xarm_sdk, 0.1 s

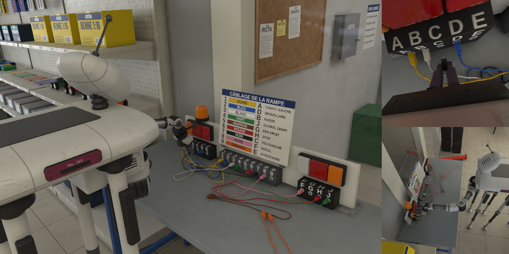R 833 340 49, 43 -1 -90, -2 -100 -1, 12. Base. Camera -255 -865 800, 63 69 -35, 72 -69 -6
arm.set_servo_cartesian([833.1, 340.2, 49.4, -179.7, -25.4, -1.5])
arm.set_gripper_position(92)
base.move(0.0, 0.0, 0.0)

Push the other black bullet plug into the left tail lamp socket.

arm.set_servo_cartesian([834.3, 340.4, 47.9, -179.5, -25.5, -1.6])
arm.set_gripper_position(0)
